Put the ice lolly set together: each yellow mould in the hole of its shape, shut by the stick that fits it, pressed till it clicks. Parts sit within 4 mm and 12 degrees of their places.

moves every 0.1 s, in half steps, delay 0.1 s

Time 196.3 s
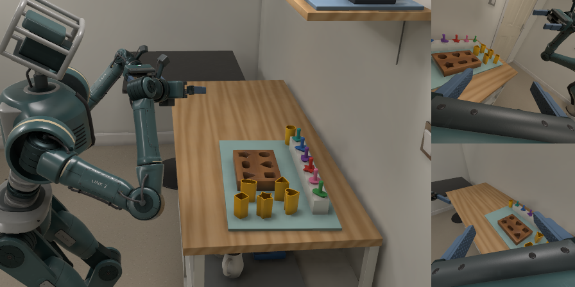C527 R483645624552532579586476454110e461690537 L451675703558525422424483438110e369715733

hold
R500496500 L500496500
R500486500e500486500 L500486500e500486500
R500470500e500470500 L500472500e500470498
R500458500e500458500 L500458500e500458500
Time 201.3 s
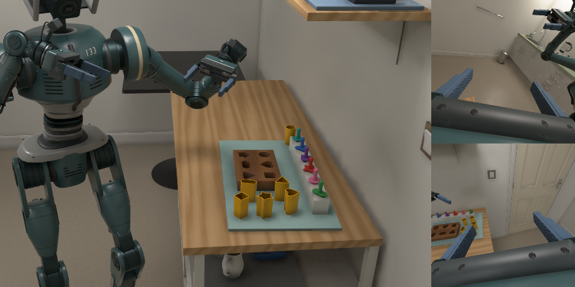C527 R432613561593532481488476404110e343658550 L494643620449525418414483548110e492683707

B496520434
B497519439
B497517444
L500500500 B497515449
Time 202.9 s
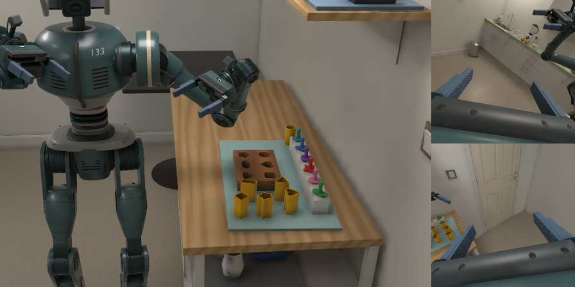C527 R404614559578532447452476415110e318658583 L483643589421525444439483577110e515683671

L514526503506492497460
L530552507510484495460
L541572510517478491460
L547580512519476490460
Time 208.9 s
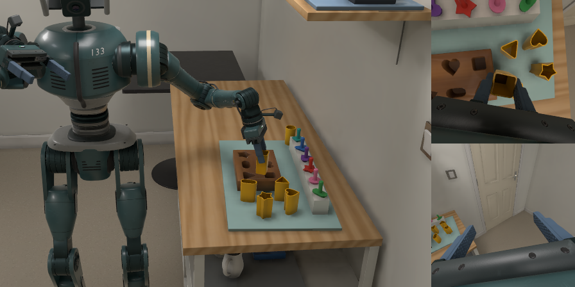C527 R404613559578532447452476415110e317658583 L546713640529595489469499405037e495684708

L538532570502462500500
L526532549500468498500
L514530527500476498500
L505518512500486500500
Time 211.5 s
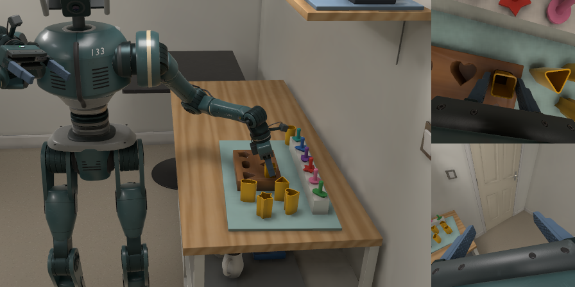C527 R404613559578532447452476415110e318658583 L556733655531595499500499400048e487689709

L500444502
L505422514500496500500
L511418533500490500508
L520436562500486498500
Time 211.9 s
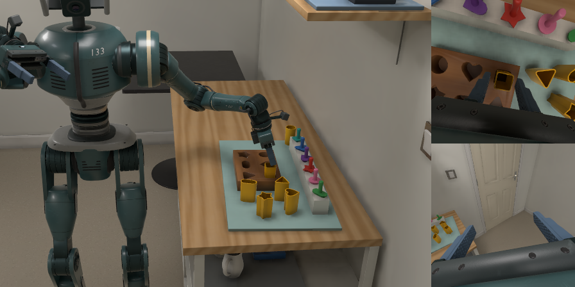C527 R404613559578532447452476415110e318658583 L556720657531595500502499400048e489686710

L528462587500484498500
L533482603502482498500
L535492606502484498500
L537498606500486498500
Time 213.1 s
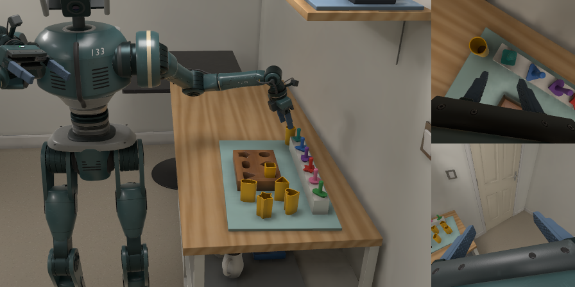C527 R404613559578532447452476415110e318658583 L578716719533594512535499406056e485676722

L532530591502484498500
L526532573502486498500
L518530548502488498500
L508520523
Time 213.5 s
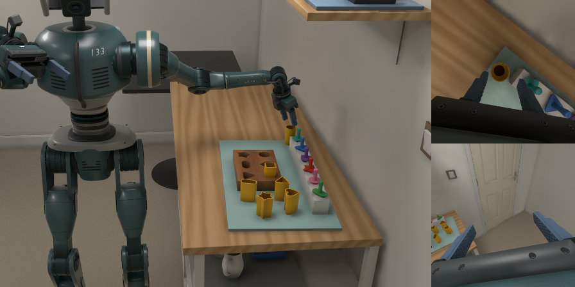C527 R404613559578532447452476415110e318658583 L584722737532593516545500411056e490674721

L503506506500498498500
L500500500
hold
L500504500
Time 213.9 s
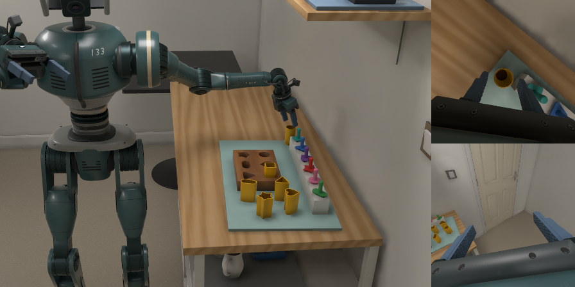C527 R404613559578532447452476415110e318658583 L584723739533593517547500412056e491674720

L506522499502500500500
L512540499
L510548499
L504544500500500500494
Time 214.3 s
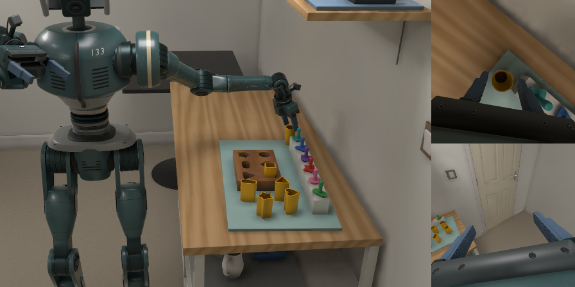C527 R404613559578532447452476415110e318658583 L585727738532593518547500412056e493675719

L500528498
L500512498
hold
hold
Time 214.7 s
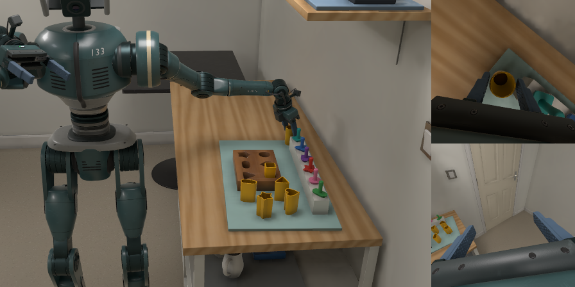C527 R404613559578532447452476415110e318658583 L586734738533593518547500412050e494676717

L498500502500500500488
hold
L500500500
hold
L500494500
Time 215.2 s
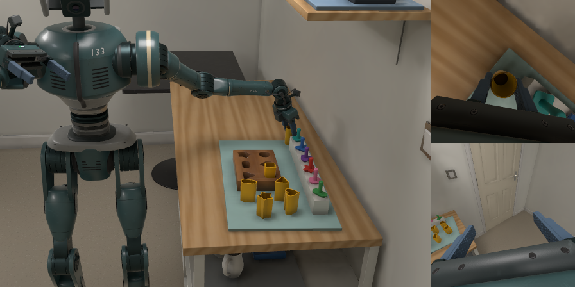C527 R404613559578532447452476415110e318658583 L586734739532593518547500412042e494676717

L500470500e496498504
L498442498
L491418487500502498500
L479410470500504500500
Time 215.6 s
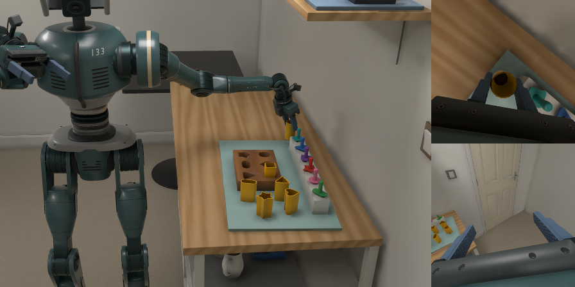C527 R404614559578532447452476415110e318658583 L586726738533593518547500411042e493675718

L461424446500508500500
L449448425500508500500e456514516
L439474414500508500500e453526506
L436490408500510502500e456528500
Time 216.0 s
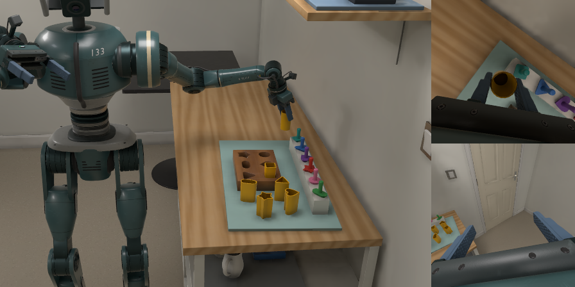C527 R404613559578532447452476416110e318658583 L578712728534593516542500409042e485674724

L436504408500510502500
L436516408498510502500
L438528408498510500500
L441536414500510500500
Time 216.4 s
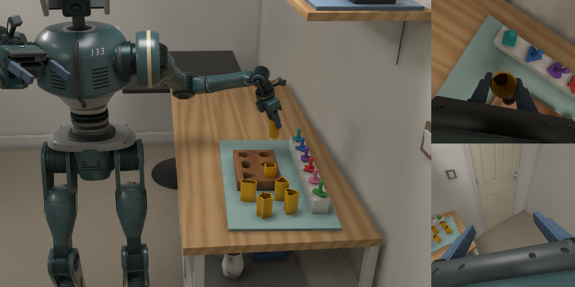C527 R404613559578532447452476416110e318658583 L563713706535593514535500406042e476680723

L456540434500508502500
L472538457498506502500
L486526479
hold
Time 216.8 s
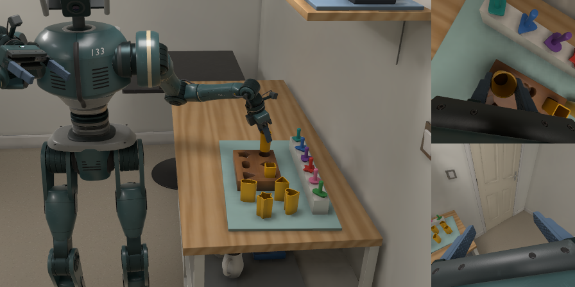C527 R404614559578532447452476415110e318658583 L555720695535593512531500405042e470685721

hold
hold
L502514500498500500500
L504528500496502502500
L502536500
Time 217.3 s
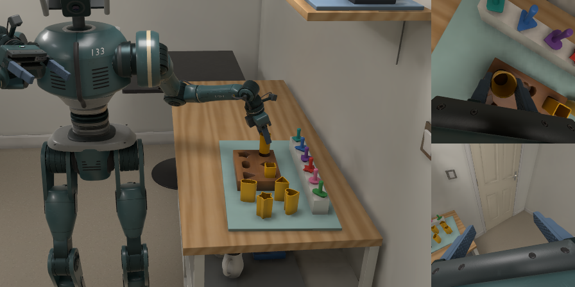C527 R404613559578532447452476415110e318658583 L555721694535593511530500405042e469686720

L500538500498500500500
L500538500
L500534500
L500522500
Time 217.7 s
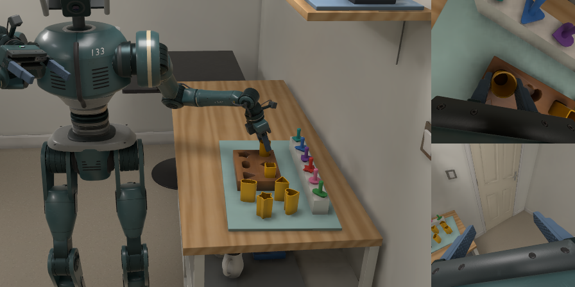C527 R404613559578532447452476415110e318658583 L555730694535593509530498405042e467688719

hold
hold
hold
L500502500500500502511
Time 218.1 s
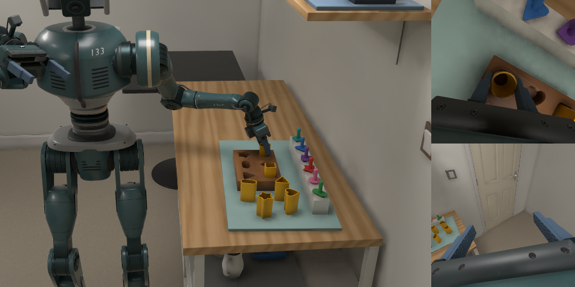C527 R404613559578532447452476415110e317658583 L555732694535593509530498405042e467689718

hold
hold
hold
L500482500
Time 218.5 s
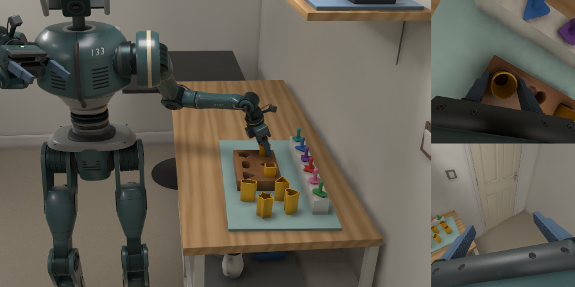C527 R404614559578532447452476415110e318658583 L555733694534594509530498405053e467689718

L500454500
L500426496500504500500e515484511
L499406486500510500500
L500410460500518500515
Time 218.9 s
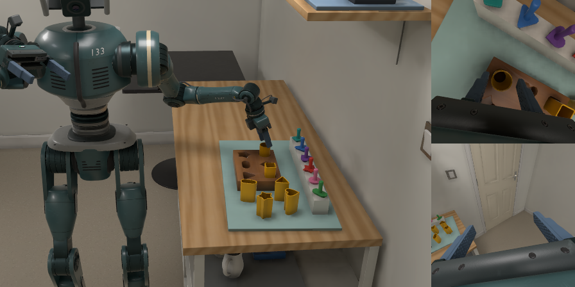C527 R404613559578532447452476415110e318658583 L555722693535593508528498404053e469687720

L497432425500526502500
L495458401500532502500
L492478391502532502500
L492492387502530502500
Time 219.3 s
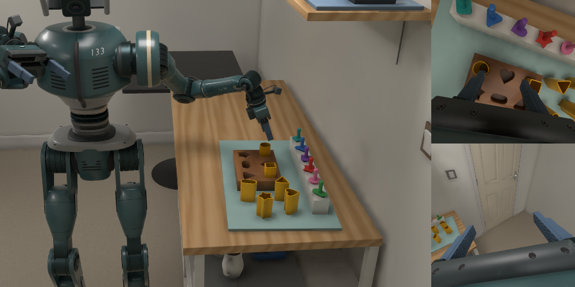C527 R404613559578532447452476415110e318658583 L554709677535594501509498400068e477683720

L492500385500530500500
L492506385500528502500
L492510387500528502500
L492516387500528502500
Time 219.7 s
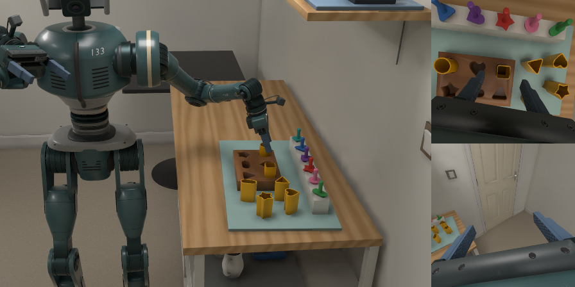C527 R404613559578532447452476416110e318658583 L552709656534594496490499401068e490683714

L490520389500528502500
L490522389500530502500
L492526389498530500500
L492532391498530500500
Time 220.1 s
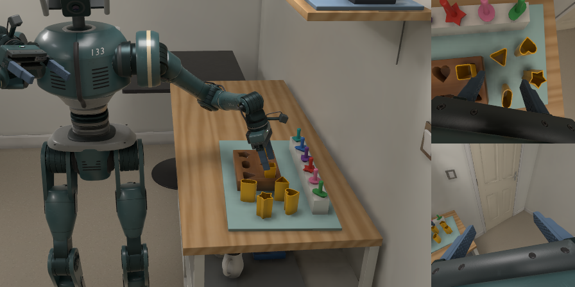C527 R404613559578532447452476416110e317658583 L550714629530595489467500406068e502683703

L490538393500532502500e540500435
L492538411500530502500
L494536437500526500500
L495526467500518500500
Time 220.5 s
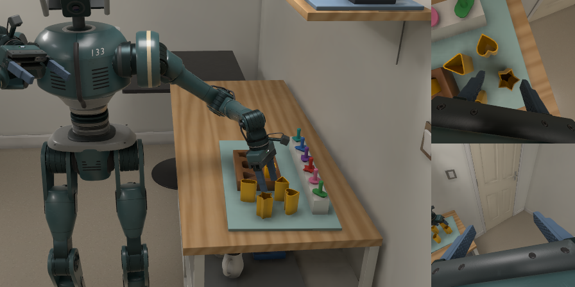C527 R404614558578532447452476416110e318658583 L548722609527595484448500415068e511682690

L497514488
hold
hold
hold
L502520500
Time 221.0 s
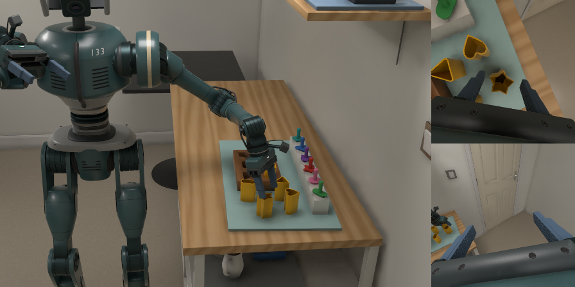C527 R404613559578532447452476415110e318658583 L548724607526595482443500418068e512682688

L504540498498500502500
L502548498
L500544498500500500494
L500528500
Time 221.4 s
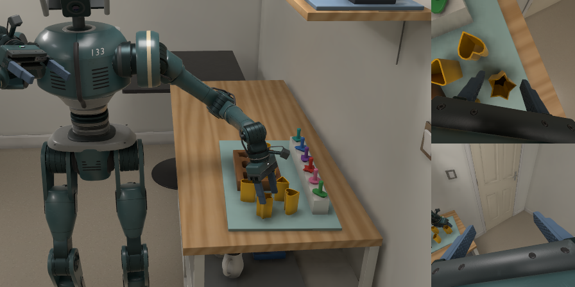C527 R404613559578532447452476415110e318658583 L548731606525595481443499418068e511683688

L500512500
hold
hold
L500500500500500500487
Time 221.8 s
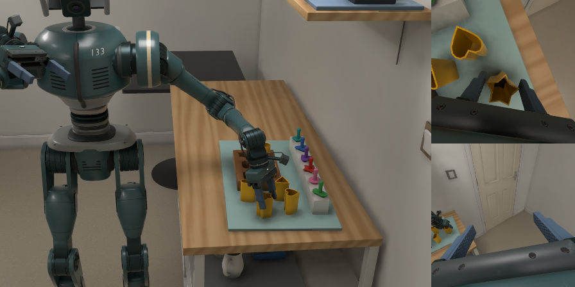C527 R404613559578532447452476415110e318658583 L548735606525595482443500418062e510684687

hold
hold
hold
L500496500
L500472500
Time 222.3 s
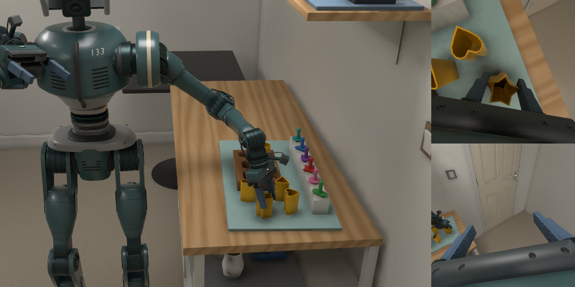C527 R404613559578532447452476415110e318658583 L548735606525595482443500418053e510684687

L500442502500498500500
L499414512500494500500
L498404526500490500500
L495416554500486500500
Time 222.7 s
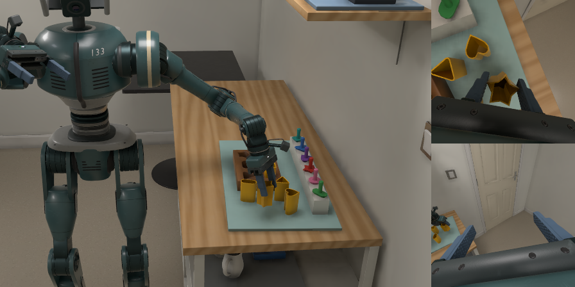C527 R404613559578532447452476415110e318658583 L548721608526595482445499416053e512682688

L492440584500480500500
L489464603500478500500
L488478611502478500500e451494580
L488490613502480500500e444490583
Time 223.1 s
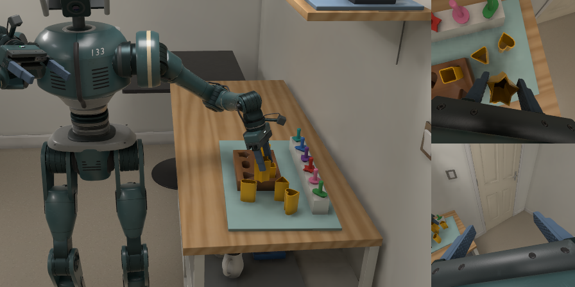C527 R404613559578532447452476415110e318658583 L546710622528595485455499411053e507681698

L488498613502480500500e431496578
L486506613500480500500
L486510613500480500500e409510556
L486514613502480500500e405510548
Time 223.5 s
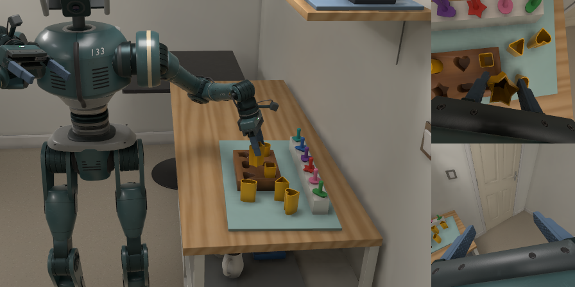C527 R404613559578532447452476415110e318657583 L543709649530595489470499405053e492680714

L486516611502480500500e408502542
L486520609502480500500
L486524609500480500500
L486528607500480500500e410504516
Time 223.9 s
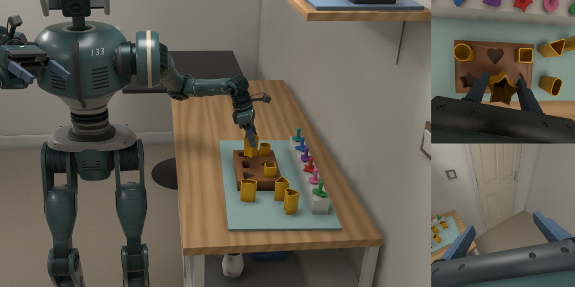C527 R404613559578532447452476415110e318658583 L540712672531595494484499401053e472681724

L485534601500480500500e418520495
L487538577502482502500e436530480
L491534551502484502500e460524480
L496522526502490500500
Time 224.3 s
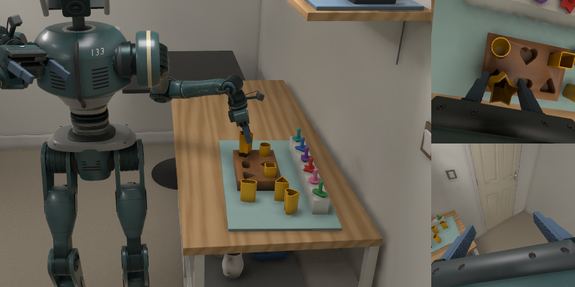C527 R404613559578532447452476415110e318658583 L538719691531595498498499400053e455684724

L499510508500496500500
hold
L500498498
L500500500
L500514498
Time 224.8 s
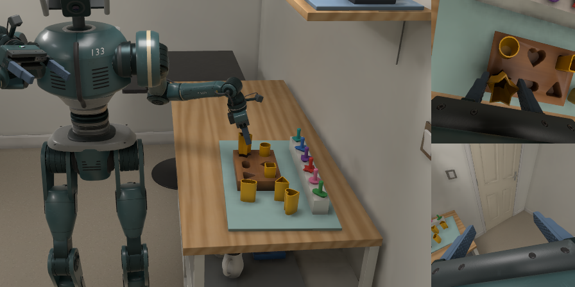C527 R404614559578532447452476415110e318658583 L538721693531595500501499400053e453686722

L500528498498500500500
L500534498
L500536500
L500534500
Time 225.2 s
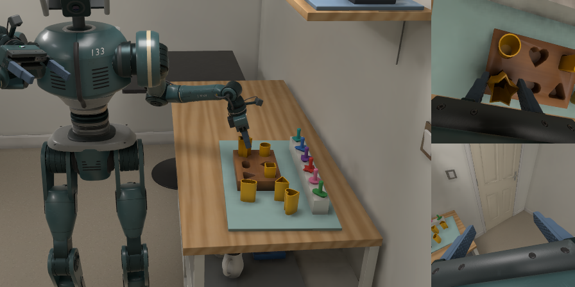C527 R404613559578532447452476415110e318658583 L538725693532595499501498400053e452687721

L500530500
L500520500
hold
hold
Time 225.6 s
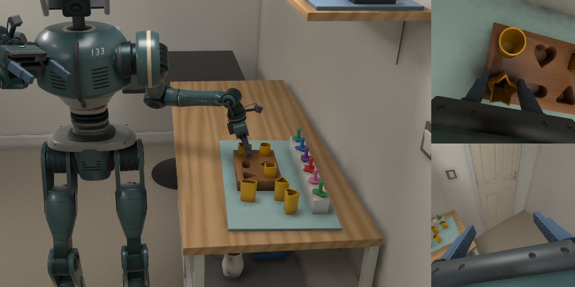C527 R404613559578532447452476415110e318658583 L538732693532595499501498400053e450688720

L500500500500500500512
hold
hold
hold
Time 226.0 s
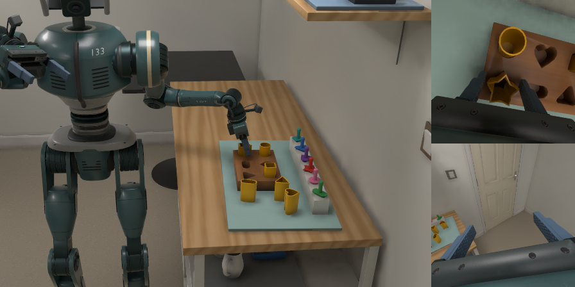C527 R404613559578532447452476415110e318658583 L538732693532595499501498400063e450688720

L500496500
L500472500
L500442498500502500500
L505420486500508498500
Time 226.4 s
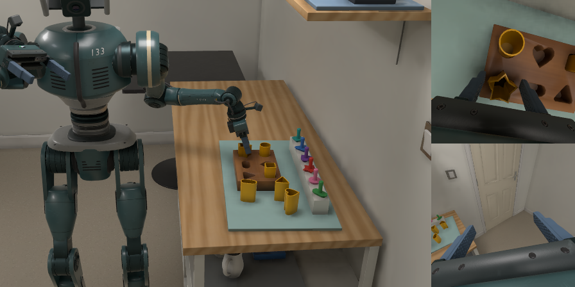C527 R404614559578532447452476415110e318658583 L538730693532595499501498400065e451688720

L513414471500516498496
L525434440500526500500
L536462415500532502500
L541486399500532500500e592506478
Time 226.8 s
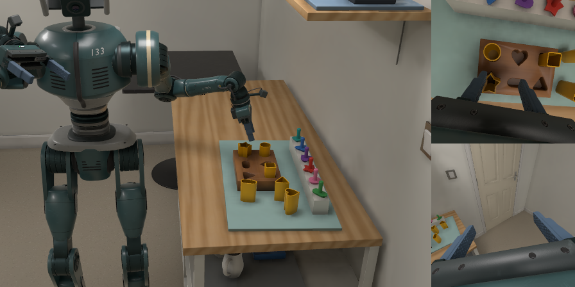C527 R404613559578532447452476415110e318658583 L541713684532595494487498401061e460683724

L542498395500532500500e589510468
L539504397502530500500e586508462
L539510397500530500500
L539516397500530498500
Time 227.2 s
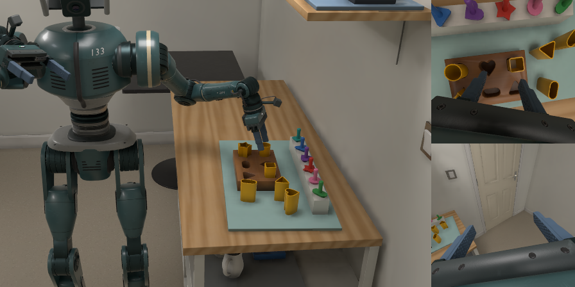C527 R404613559578532447452476415110e318658583 L550713662529595489465500406061e479684718

L539522399500530498500
L537528403500532500500
L534532409500532500500
L526534430498528500500
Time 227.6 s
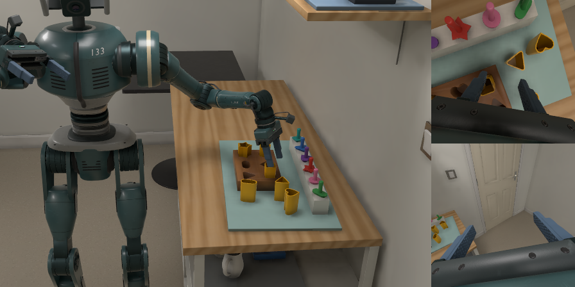C527 R404613559578532447452476415110e317658583 L558718641526595483445500417061e495684709

L516534457498520500500
L506522482498512500500
L501508494
hold
